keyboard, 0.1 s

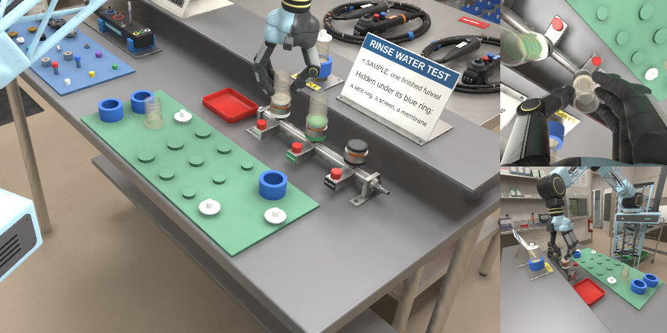R 98 634 1147, -7 100 0, -98 -7 20, 35, tips 0 -28 176, 30 23 178, 0 30 178, -30 23 178. Camera 1626, 2 60 80, 100 -4 0

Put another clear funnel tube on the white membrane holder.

> x15
